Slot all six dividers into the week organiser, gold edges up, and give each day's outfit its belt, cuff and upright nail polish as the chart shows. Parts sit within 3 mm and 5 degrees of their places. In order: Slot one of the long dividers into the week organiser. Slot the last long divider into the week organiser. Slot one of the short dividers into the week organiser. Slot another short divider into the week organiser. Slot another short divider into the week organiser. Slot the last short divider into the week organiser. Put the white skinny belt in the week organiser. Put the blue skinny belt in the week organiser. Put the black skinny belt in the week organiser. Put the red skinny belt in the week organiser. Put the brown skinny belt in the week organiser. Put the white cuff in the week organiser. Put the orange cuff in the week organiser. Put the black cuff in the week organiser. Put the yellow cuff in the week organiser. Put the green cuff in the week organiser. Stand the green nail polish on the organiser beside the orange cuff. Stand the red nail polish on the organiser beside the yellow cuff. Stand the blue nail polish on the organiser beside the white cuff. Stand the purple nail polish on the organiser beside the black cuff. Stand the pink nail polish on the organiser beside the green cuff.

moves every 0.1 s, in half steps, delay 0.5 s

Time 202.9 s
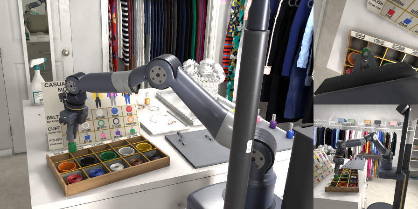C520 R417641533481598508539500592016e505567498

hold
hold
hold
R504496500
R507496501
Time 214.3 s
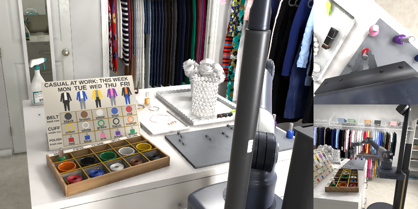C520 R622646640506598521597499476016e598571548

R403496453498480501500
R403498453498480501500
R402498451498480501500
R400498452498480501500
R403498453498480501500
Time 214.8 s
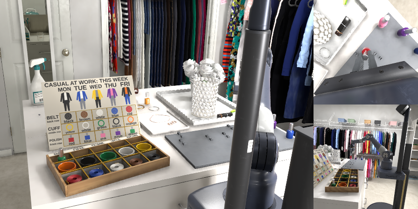C520 R603640632503598521599499489016e589557540

R403498453498480501500
R405498454498482501500
R403498453500482500500
R405498454501480502500
R405498454499480503500
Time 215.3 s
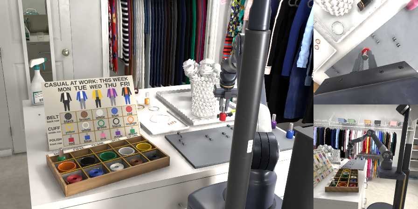C520 R576640619499598519600499508016e577547532

R403498453498480501500
R403500453500480500500
R404498455501480502500
R403498453501480502500
R405498454501482502500
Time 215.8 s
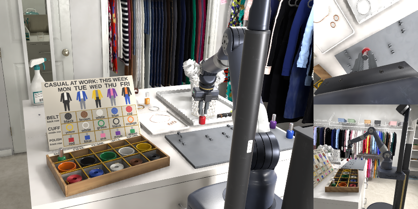C520 R552640608496598519597500524016e567541524

R405498452501482502500
R403498453501480502500
R403498453501480502500
R404500455501480502500
R408500455501480502500
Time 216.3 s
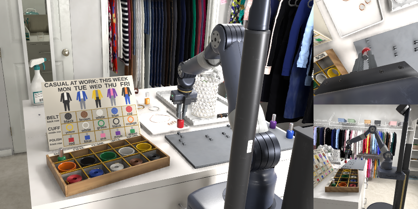C520 R525640595492598518591500542016e557539518

R408502455501480502500
R417506459501482502500
R439512469501488502500
R462514480501492502500
R484508490
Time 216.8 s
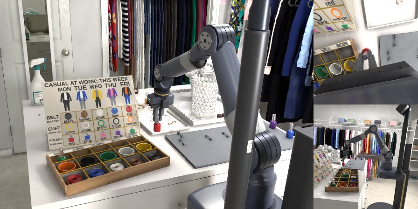C520 R499640583488598517582500558016e546540513

R498502496500498500500
hold
hold
hold
hold
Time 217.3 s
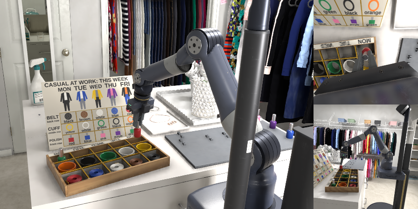C520 R481643575486598516574500567016e539543512

R504498500
hold
R504498500
hold
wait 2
R501506497
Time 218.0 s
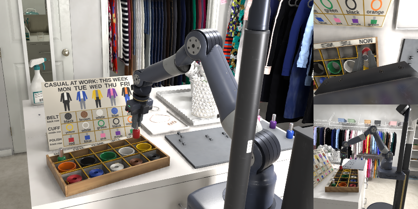C520 R482643575486598516574500568016e539543512

R501518497
R501528497
R501532497
R502530499
R502528499
R504522498
R502514499
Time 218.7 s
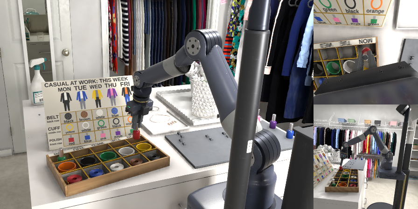C520 R482646575486598516574500568016e538544513

R504506498
hold
R502498499
hold
hold
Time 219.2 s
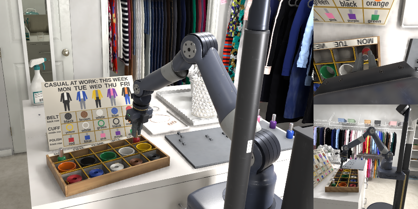C520 R481654575486598516574500568016e536547516

hold
R504498498500500500518
hold
hold
hold
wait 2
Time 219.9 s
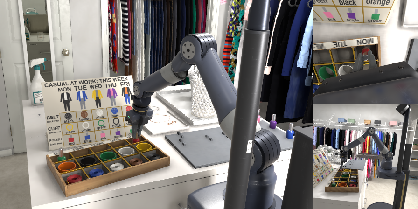C520 R481655575486598516574500568016e536547516

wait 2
R502478499
R502458499
R502438499
R507430501
R527440505498502501500
R553458509497504499500
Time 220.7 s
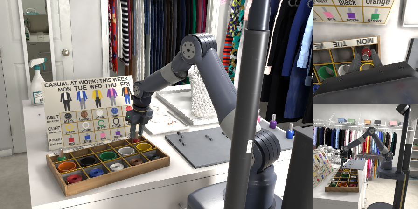C520 R481653575486598516574500568034e536547515

R579476514497506499500
R600488515497506499500
R610496517496506497500
R610498517496504497500
R605500517497504499500
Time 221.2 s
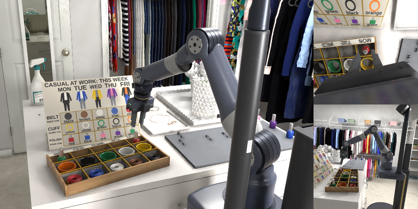C520 R485639575486598516574500567034e543540511

R606500519496506497500
R608500518496506497500
R608500518496506497500
R607500516496506497500
R608502518496506497500
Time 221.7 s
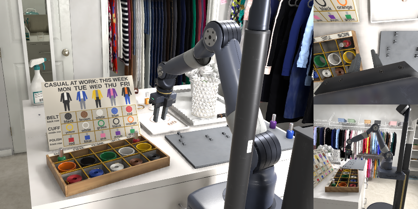C520 R515637580488598513578501563034e556535510

R608502518496506497500
R605502517496506497500
R605500517496506497500
R605500517496506497500
R606502519498506496500
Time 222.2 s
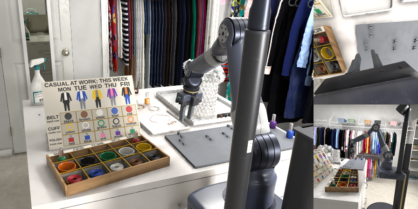C520 R544638586490599511581502559034e567533512

R608502518498506496503
R607500516496506497500
R605500517496506497500
R605502517498504496500
R605502517498504496500
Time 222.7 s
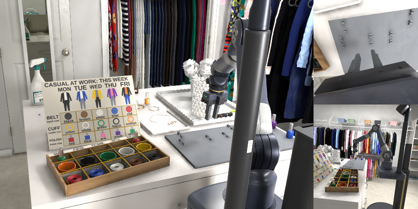C520 R569638590492599508584502555034e578535515

R606500519496506497500
R605502517496506497500
R605502517498506496500
R605500517498506496500
R605500517496506497500
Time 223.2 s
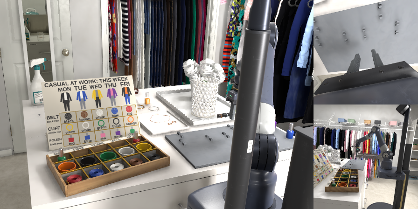C520 R598639595495600506586502550037e589539521

R605502517496506497500
R605502517498506496500
R602502516498506496500
R598504516498506496500
R591508515
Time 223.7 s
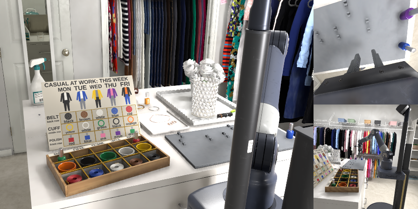C520 R630639601497600503589502545037e602548528

R569514510499504498500
R542516505
R517510503
R504502500
hold
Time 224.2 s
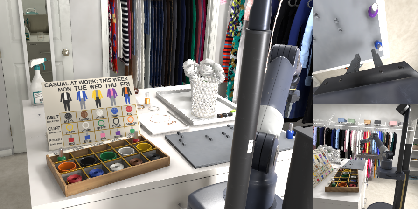C520 R655640606499600501591501540037e616563535

hold
hold
hold
R496498497
R495498498
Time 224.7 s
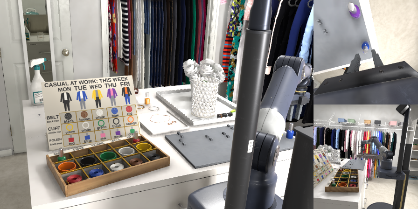C520 R663643607500600500592500539037e620568537

R495498498
hold
hold
R500514500
R500530500499500498500
R500538500
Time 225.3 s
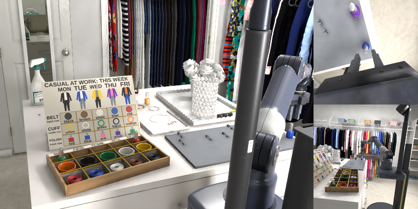C520 R663643607500600500592500539037e619567537

R499536498
R499532498
R499522498
R499510498
hold
hold
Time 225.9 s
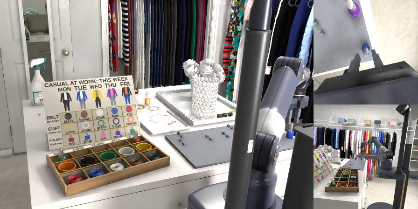C520 R663650607500600500592500539037e620570538

R499498498500500500463
hold
hold
hold
hold
